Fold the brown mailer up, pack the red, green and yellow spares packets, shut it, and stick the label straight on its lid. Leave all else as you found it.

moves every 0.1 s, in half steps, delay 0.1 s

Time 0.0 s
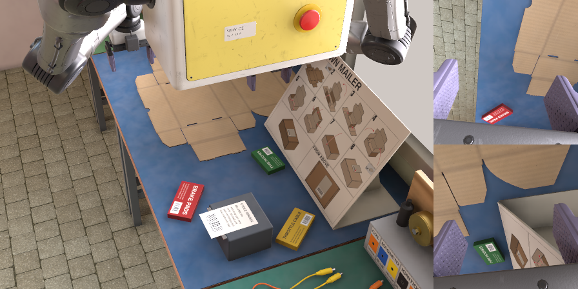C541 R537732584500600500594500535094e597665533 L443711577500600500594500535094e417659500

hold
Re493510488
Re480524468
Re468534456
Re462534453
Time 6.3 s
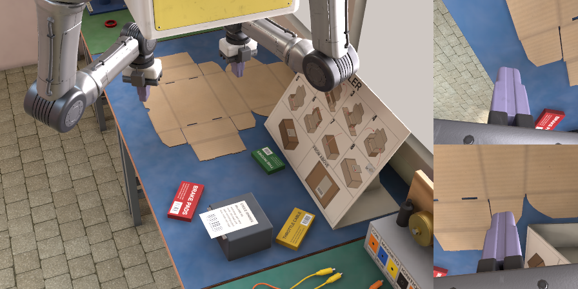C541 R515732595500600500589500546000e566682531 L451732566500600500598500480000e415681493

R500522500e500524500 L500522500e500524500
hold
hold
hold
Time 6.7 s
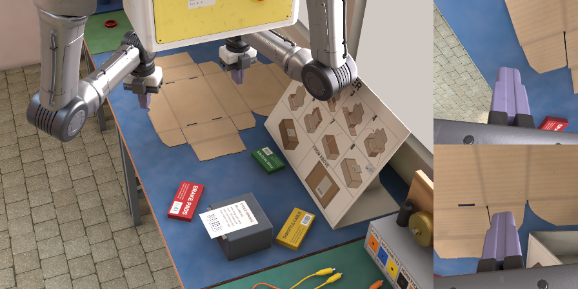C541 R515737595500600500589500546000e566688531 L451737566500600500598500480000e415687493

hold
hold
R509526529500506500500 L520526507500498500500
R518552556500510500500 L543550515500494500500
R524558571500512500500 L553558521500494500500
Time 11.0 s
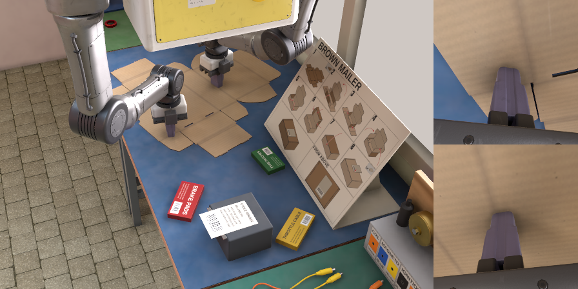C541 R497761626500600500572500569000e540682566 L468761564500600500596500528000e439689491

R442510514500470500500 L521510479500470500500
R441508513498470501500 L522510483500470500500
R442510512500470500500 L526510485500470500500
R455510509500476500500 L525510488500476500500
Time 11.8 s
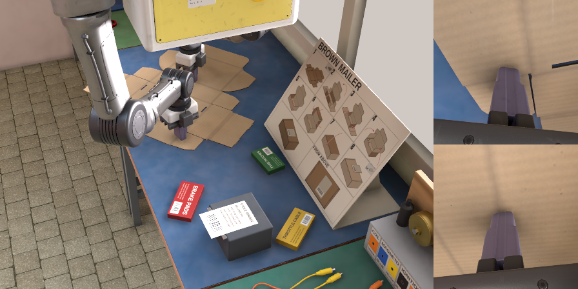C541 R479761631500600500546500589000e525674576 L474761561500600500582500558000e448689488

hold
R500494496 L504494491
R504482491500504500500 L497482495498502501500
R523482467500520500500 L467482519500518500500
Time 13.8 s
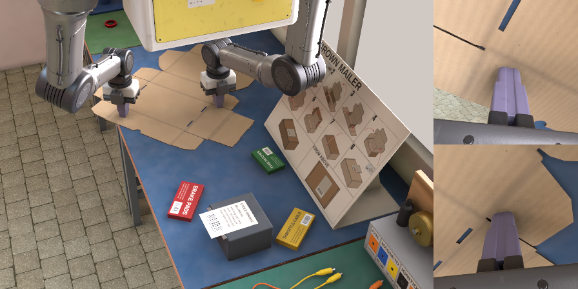C541 R501761598499600500593501536000e549689537 L431761587500600500598500481000e415684513

R497508531500480500500 L519510436498478501500
R494508533500478500500 L524510432497474499500
R492508534500476500500 L526510433500474500500
R488508536500474500500 L529510438500474500500
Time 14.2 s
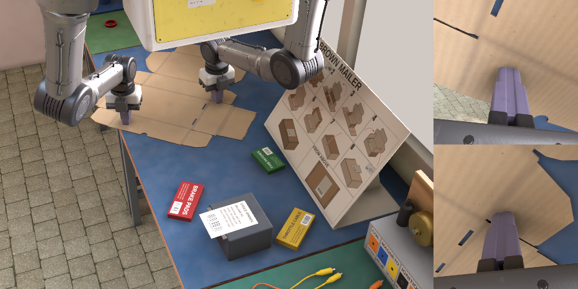C541 R500761605500600500588501548000e548688544 L435761577500600500600500495000e416686502

R486508536500474500500 L533510440497472499500
R481508536500474500500 L536510441497472499500
R478508535500474500500 L540510441500472500500
R473508538500474500500 L543508446500472500500
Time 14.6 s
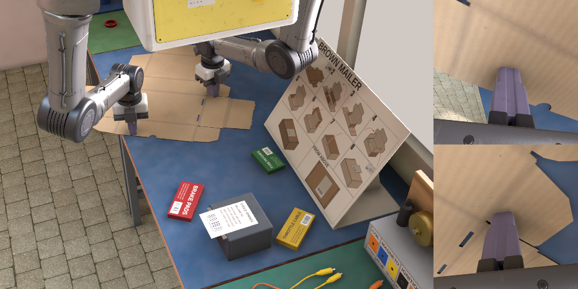C541 R497761612500600500577500564000e546687553 L441761566500600500599500515000e421688491

R469508538500474500500 L546510451498472501500
R464508538500472500500 L546510458497470499500
R459508537500472500500 L546508463497468499500
R455508534500472500500 L548508466497468499500
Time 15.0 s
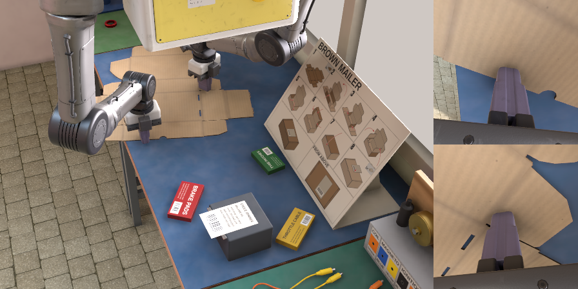C541 R490761620500600500563500578000e539683563 L450761557500600501593500536000e429689482

R456508532500472500500 L550508474498470501500
R461508524500478500500 L540508482498476501500
R468508513500484500500 L532508484497484499500
R484508504 L518508488497490499500
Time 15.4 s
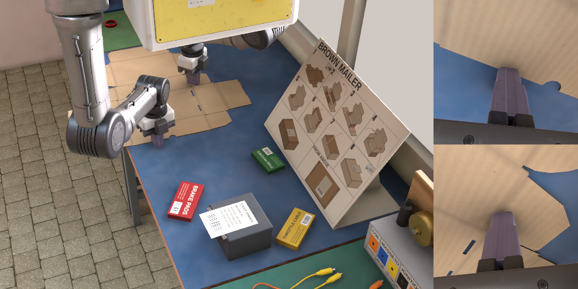C541 R481761627500600500547500588000e529677573 L459761553499600501584500555000e439689478

hold
R499508498500498500500
hold
R499508498500500500500 L501508490
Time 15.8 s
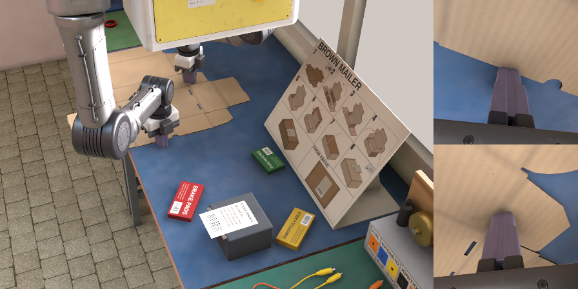C541 R479761628500600500543500590000e526676574 L461761553499600501581500558000e441689478

R499506498 L501506490
R499494498 L501494490e491500496
R501480497500504500500 L496480493497502499500
R505482497500526500500 L465482520499510498500
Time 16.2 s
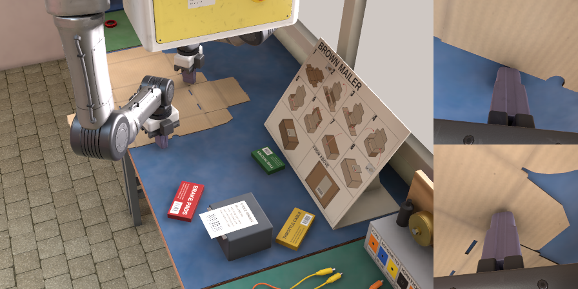C541 R478760628500600500543500590000e526676574 L461760552499600500582501558000e440689477

R510494497500550500500 L432494543499520498500
R509500495500560500500 L414500551500524500500
R509500495500560500500 L420502545500522500500
R512502493500560500500 L453510526500514500500
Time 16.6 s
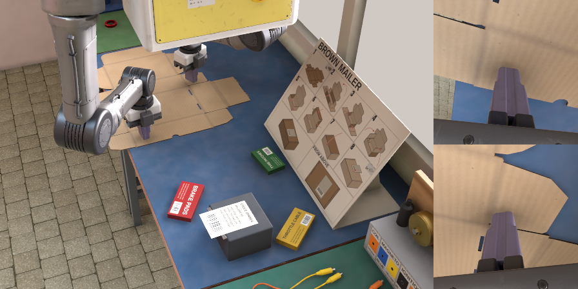C541 R480758627500600500572500569000e529678571 L447758560500600500589500545000e431689483

R510504494500556500500 L484516512
R507510496500536500500 L500518500
R502516499 L502514499
R501516502 L500508500
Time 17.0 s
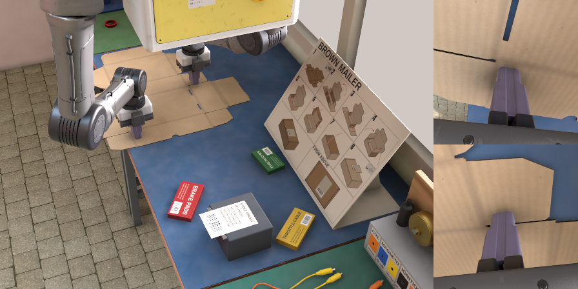C541 R482760626499600500591501541000e528680567 L443761563500600500591500542000e427689487

R502514499 L501508497
R503508496 L507508492
R504508491500496500500 L516508484500498500500
R508508482500494500500 L529508470500494500500
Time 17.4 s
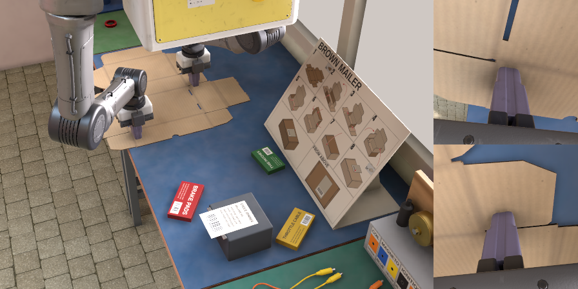C541 R482761626499600500591501542000e528679568 L444761562500600500591500542000e427689486

R512508473499492498500 L539510460499492498500
R513508470499490498500 L544510455499490498500
R509508472500490500500 L541508459500490500500
R510508476498492501500 L537510463498492501500
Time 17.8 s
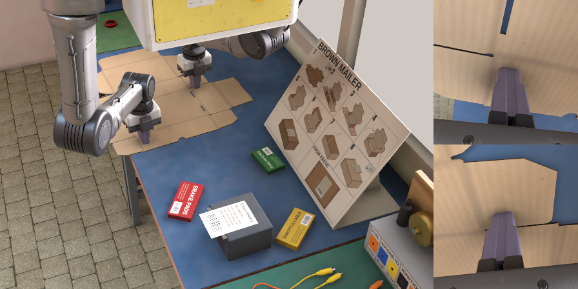C541 R483761623500600500588500547000e530681565 L450761556500600501588500547000e431689481

R508508482497494499500 L527510471500494500500
R507508487499496498500 L517510481
hold
L508508489497500499500
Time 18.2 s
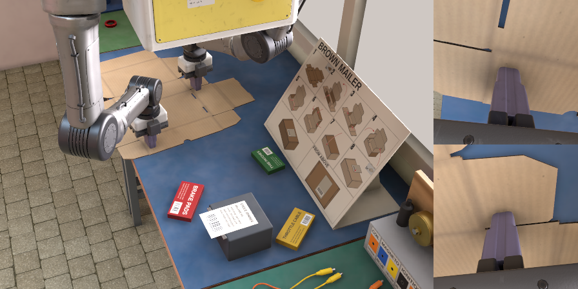C541 R484761621500600500586500550000e532682562 L454761553500600501586500550000e434689477

hold
hold
R505494493500500500540 L504494491500500500540
R502480487500500500540 L504482491500500500540
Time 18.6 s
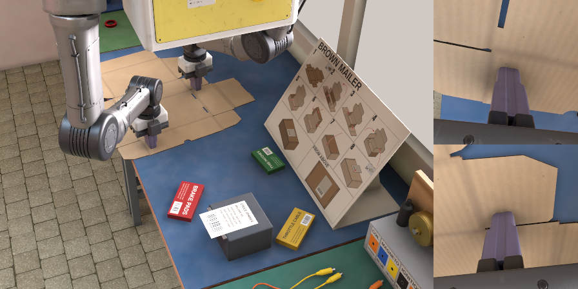C541 R484761620500600500586500551000e532683562 L454761552500600500586500550000e434689477

R488476466500502500540 L501482497500500500540
R472482442500502500540 L495486503500500500540
R465488426498502501540 L479468491500500500540
R466492423500504500540 L461450480500500500540
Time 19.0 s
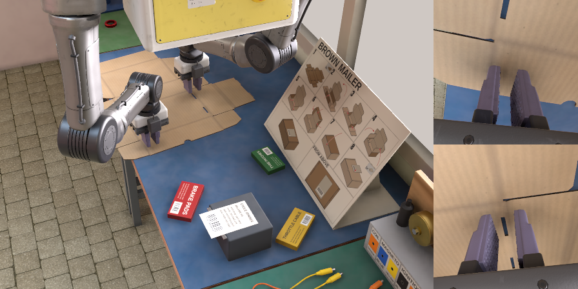C541 R481757611500600500587500550026e534685555 L454757551500600500587500550020e434688476

R466506432500504500540 L434462468498502501540e446486461
R472518442500504500540 L413486459499502503540
R484522468500502500540 L402498456499504503540
R496520489500500500537 L406502454498504501540
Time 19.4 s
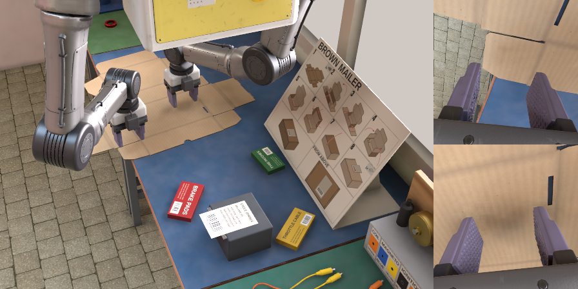C541 R474758597500600500588500547062e532687545 L438750544499600500587501549056e424686468

R503516501 L409514457498502501533
R501512502 L419530463499502503500
R500510500 L456558479
R500512500 L495576498
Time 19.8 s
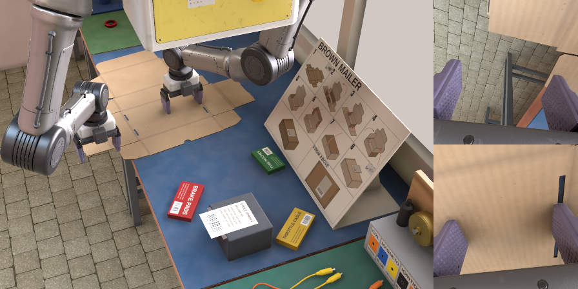C541 R474761597500600500588500547094e531687545 L420755535497600499588503547092e412680460

R503512501 L516544507
L511500508
L509472504
L513462507
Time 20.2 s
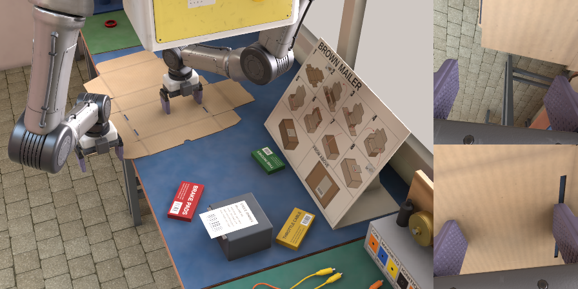C541 R474761597500600500588500547094e531687545 L422762536497600498588503547093e414682463

L523452512
L533446518
L547450526
L556462531
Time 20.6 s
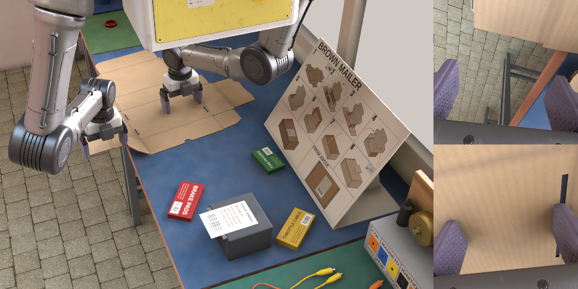C541 R474761597500600500588500547094e531687545 L428750539497600499588503547093e416682462

L564480533
L564494533
L561508530e534516536
L556524531
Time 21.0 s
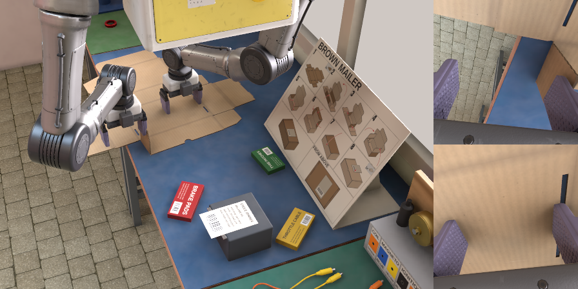C541 R474761597500600500588500547094e530687545 L440748545497600499588503547093e422685466

L546540525
L539548520
L524542510
L512532505
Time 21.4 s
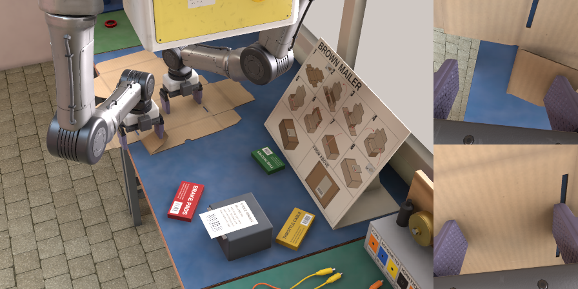C541 R474761597500600500588500547094e531687545 L449756550497600499588503547093e429688474

L504516503
L500498500
L498462501
L491426505
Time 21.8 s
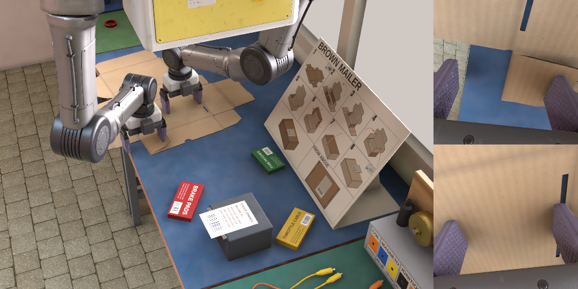C541 R474761597500600500588500547094e531687545 L450758551498600499588503547093e430688476

L464432522500500500500
L438460541501500497500
L420482554
L412496556500500500500
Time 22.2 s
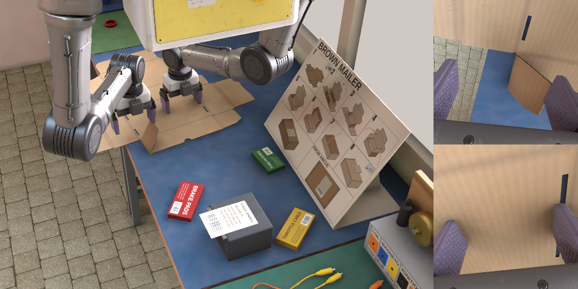C541 R474761597500600500588500547094e530687545 L439745559500600500588500547094e424688479

L410504553
L406508553
L410508548
L408510545
